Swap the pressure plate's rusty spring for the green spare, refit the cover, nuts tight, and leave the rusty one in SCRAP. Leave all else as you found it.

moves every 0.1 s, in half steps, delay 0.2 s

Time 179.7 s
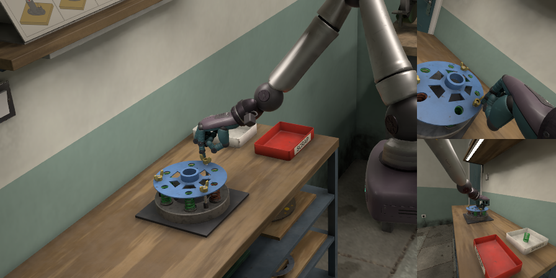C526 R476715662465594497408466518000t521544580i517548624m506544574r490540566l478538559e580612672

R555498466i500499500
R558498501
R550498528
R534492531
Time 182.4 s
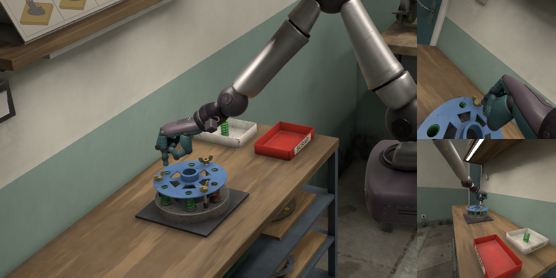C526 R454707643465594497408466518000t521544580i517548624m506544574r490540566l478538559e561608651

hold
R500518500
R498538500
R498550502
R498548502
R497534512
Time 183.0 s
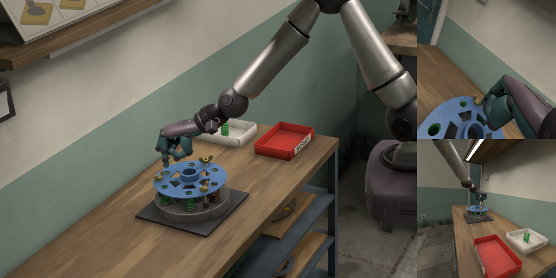C526 R454709642465594497408466518000t521544580i517548624m506544574r490540566l478538559e560609652

R492518519
R484506525
R478502524
R468500517
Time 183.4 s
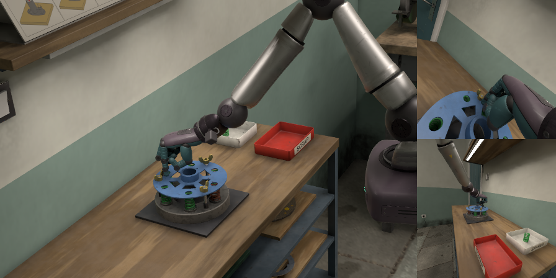C526 R453715644465594497408466518000t521544580i517548624m506544574r490540566l478538559e557613656

R461498511i500502501
R457498490
R459498466i499505502
R480498448i499507502
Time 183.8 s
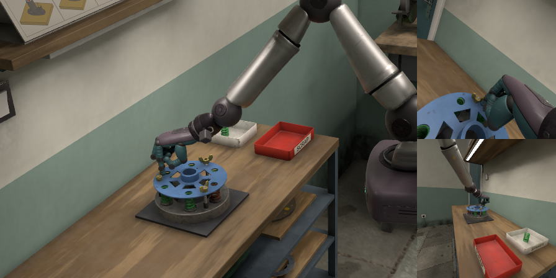C526 R449716647465594497408466518000t521544580i518543623m506544574r490540566l478538559e555615656

R507498436
R541498447i499505502
R561498469i499505502
R564498505i499502501
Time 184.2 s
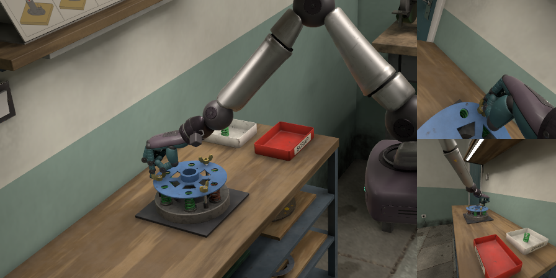C526 R444716642465594497408466518000t521544580i517548624m506544574r490540566l478538559e551615651

R549498536i500497499
R519500558i501495499
R490500569i501494498
R461500555500502500500i500495499
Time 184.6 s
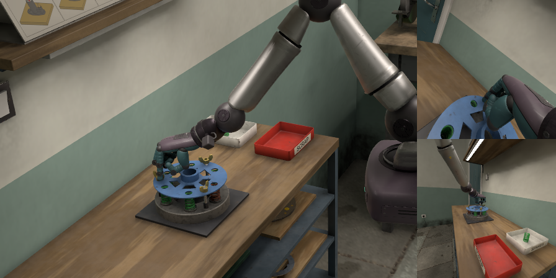C526 R452715638465594497408466517000t521544580i516555627m506544574r490540566l478538559e555612651

R442498523
R445496485
R459498456i499504502e465506459
R493496439e481494458
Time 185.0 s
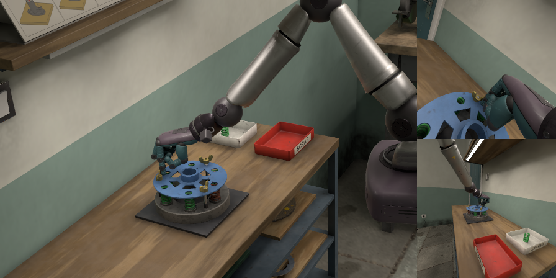C526 R447716647465594497408466518000t521544580i518543622m506544574r490540566l478538559e553615654

R523496438i499504501
R552498458i499504501
R565498485i499504501
R558500523i499504501
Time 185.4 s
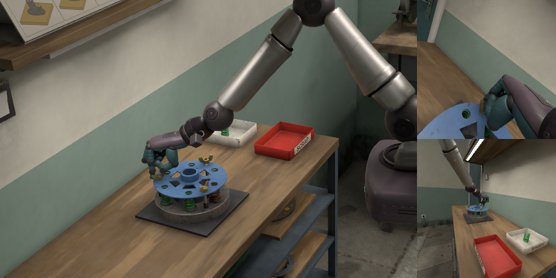C526 R445715639465594498408466518000t521544580i517548624m506544574r490540566l478538559e552614649

R538498549
R503498562i499502500
R473498558i499501500
R449498536i499503501
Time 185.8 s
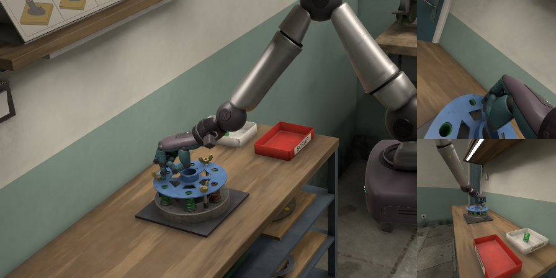C526 R452715640465594498408466518000t521544580i517550625m506544574r490540566l478538559e555612652

R441498507
R452496472i499505502
R475498444i499505501
R509496437i499504501
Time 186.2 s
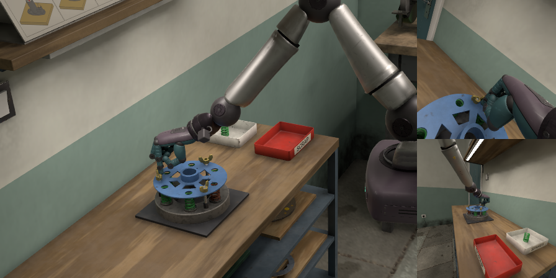C526 R447715647465594497408466518000t521544580i517546624m506544574r490540566l478538559e554615655

R539496445i499502501
R558496473
R564498505i500498500
R547500538i500495499
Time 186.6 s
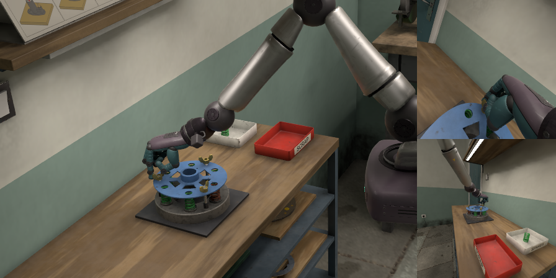C526 R445715639465594498408466518000t521544580i516554626m506544574r490540566l478538559e551614648

R521500560i501494498
R488498567i501493498
R459498553
R444496519i500501501
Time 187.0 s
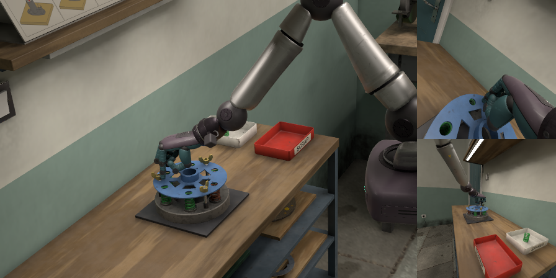C526 R453715641465594498408466518000t521544580i517550625m506544574r490540566l478538559e556611651

R443498485
R463496457i499505502
R487498441i499505502e480498454
R502496446i499504501e491494465
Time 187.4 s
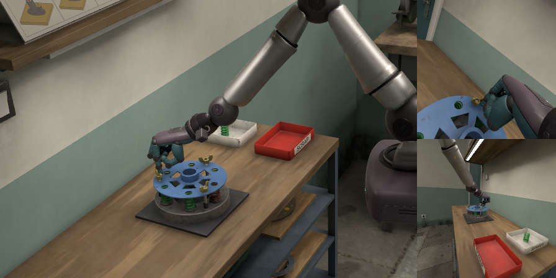C526 R446715646465594497408466518000t521544580i518542622m506544574r490540566l478538559e553614653

R507498464i499503501
hold
Ri500498499
Ri500499500
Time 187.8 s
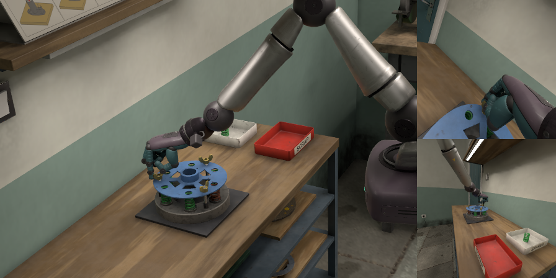C526 R444715639465594498408466518000t521544580i517550625m506544574r490540566l478538559e551614647

hold
R506498499i500497499
R525498494i501495499
R547498492
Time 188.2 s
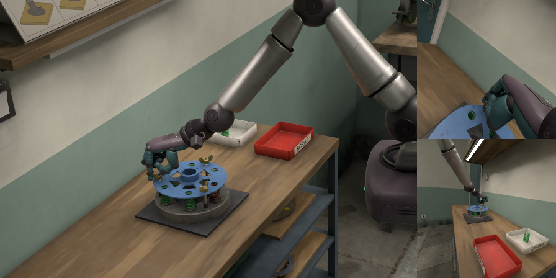C526 R444715638465594498408466518000t521544580i516552626m506544574r490540566l478538559e550614647

R560498507
R560498531i500495498
R534498553i500497499
R505498565
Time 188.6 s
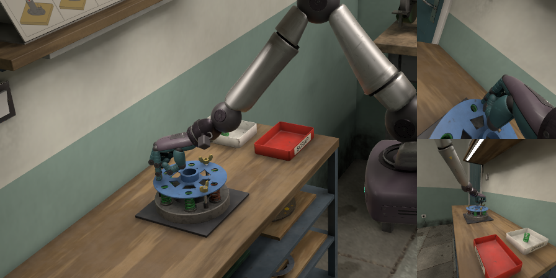C526 R450715638465594498408466518000t521544580i517549625m506544574r490540566l478538559e553612648

R469498556i499500500
R447498536i500501500
R442498501
R453498468
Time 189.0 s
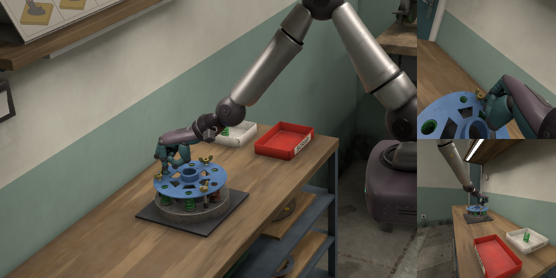C526 R451715646465594497408466518000t521544580i518545624m506544574r490540566l478538559e556612653

R480498446
R509498439i499504502
R540498451
R558496475i500502501
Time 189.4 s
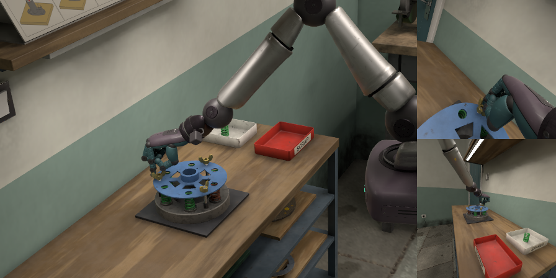C526 R444715642465594497408466518000t521543580i518545623m506544574r490540566l478538559e551614650

R557498511
R545498536
R529492537
R516484521
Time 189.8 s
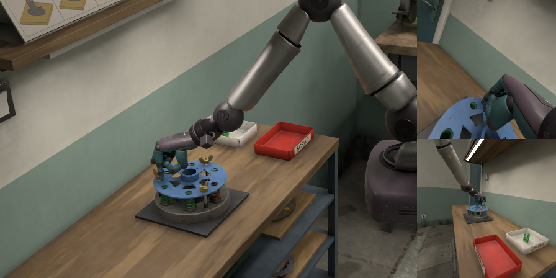C526 R451714638465594498408466518000t521544580i518548625m506544574r490540566l478538559e554611647

R512468505
R517456493
R542456477
R574466460
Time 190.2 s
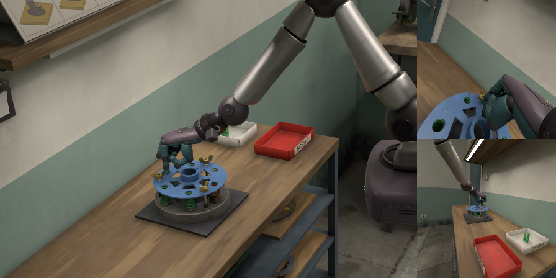C526 R454712642465594498408466518000t521544580i518548624m506544574r490540566l478538559e558610650

R601480444e563456467
R616490435e567458463
R618498436e563462463
R609500439e557468461
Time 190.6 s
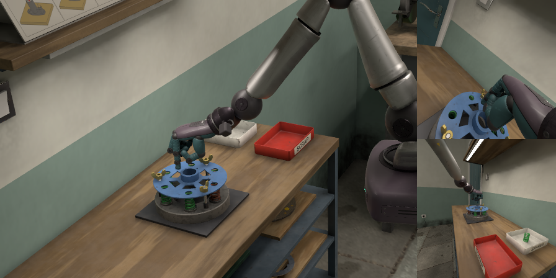C526 R464707636465593497408466518000t521544580i518548624m506544574r490540566l478538559e565604645

R590500451
R567500463
R542500479
hold
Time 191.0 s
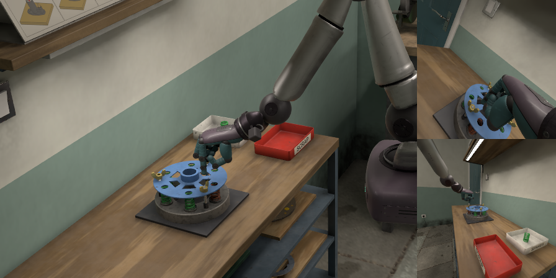C526 R479707626464593498408465518000t521544580i518548624m506544574r490540566l478538559e574598639

hold
hold
hold
R500518500
R500536500
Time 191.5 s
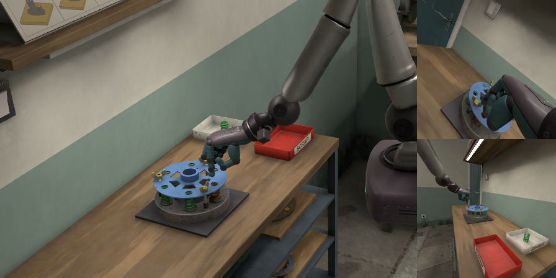C526 R483707624465594498408466518000t521544580i518548624m506544574r490540566l478538559e577597637

R498550500
R500548502
R497534510
R492518519
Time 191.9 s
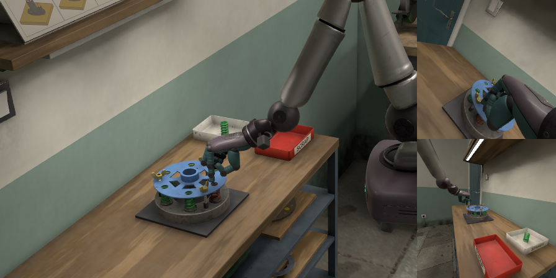C526 R483712624465594498408466518000t521544580i518548624m506544574r490540566l478538559e573599639

R484508525
R478502526
R468500519
R461498511i499503501
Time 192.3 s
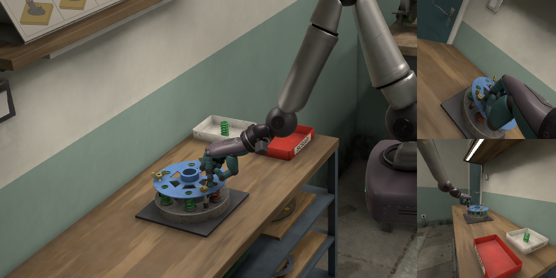C526 R481716627465594497408466518000t521544580i518545624m506544574r490540566l478538559e568602643

R457498488
R459498466
R480498446i498506502
R507498438i498506502
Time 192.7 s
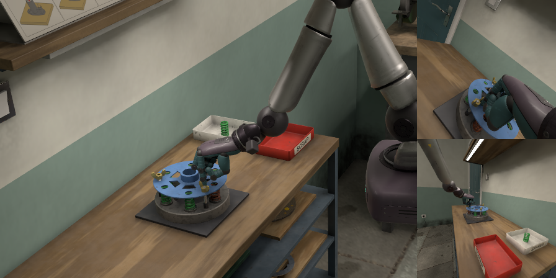C526 R475716627465594498408466518000t521544580i518545623m506544574r490540566l478538559e564604643

R540498449i499505501
R561498471i499501500
R562498507i500499500
R549500536
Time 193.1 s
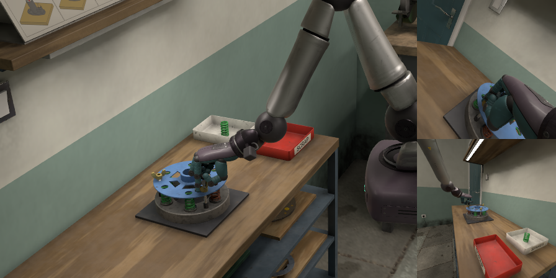C526 R476715620465594498408466518000t521544580i516552626m506544574r490540566l478538559e563603640

R519498560i500497499e521498534
R489498565i500498499e507506539
R460498549i500499500e489514531
R442498521i499501501
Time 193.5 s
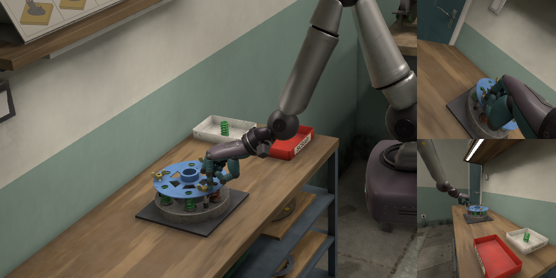C526 R482716624465594497408466518000t521544580i517549625m506544574r490540566l478538559e567601640

R445498485
R459496456
R495498439i499503501
R525496440
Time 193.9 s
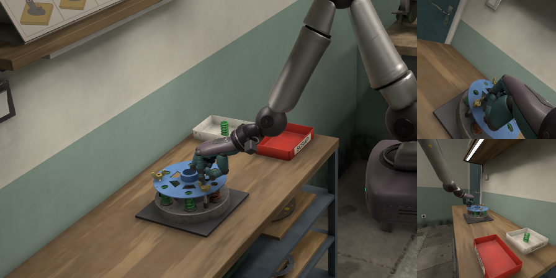C526 R475716627465594497408466518000t521544580i518545624m506544574r490540566l478538559e565603644

R553498460i499502501
R565498489
R556498525i500498499
R536498551i500497499
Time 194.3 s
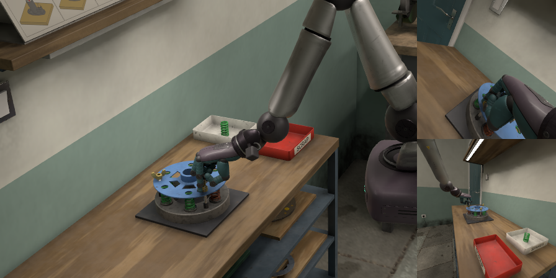C526 R477715620465594498408466518000t521544580i517551626m506544574r490540566l478538559e564603639

R501498562
R469498558
R447498532
R440498503i499502501
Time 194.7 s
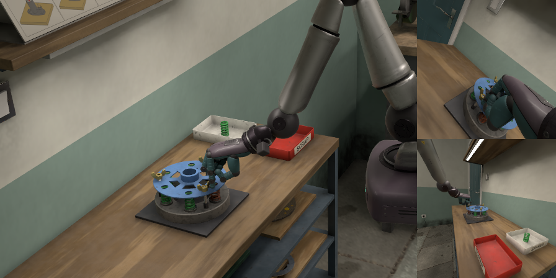C526 R481715626465594497408466518000t521544580i518545624m506544574r490540566l478538559e568601642

R453498468i499502501
R477496444i499504501
R511496439i499505502
R541498447
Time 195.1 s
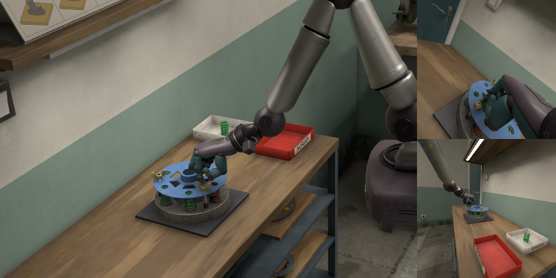C526 R474715627465594497408466518000t521544580i518545624m506544574r490540566l478538559e565603642

R560498475i499504501
R564498505i500501500
R545498540i500499500
R519498560
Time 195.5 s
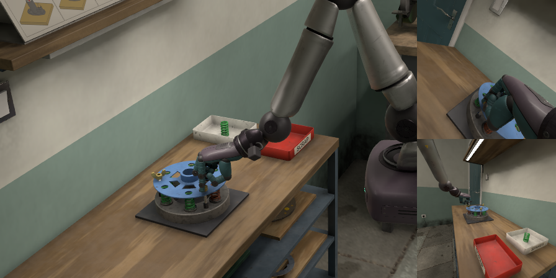C526 R480715620465594498408466518000t521544580i517551625m506544574r490540566l478538559e566601637

R483498561i500499500e503508538
R456498548
R443498515
R443498483
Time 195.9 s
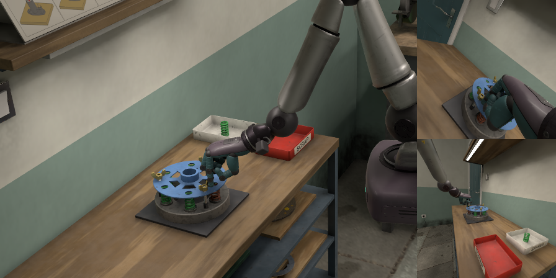C526 R481715626465594497408466518000t521544580i517547624m506544574r490540566l478538559e569601640

R466498453i499504501
R491498439i499504501
R506498446
Ri499504501
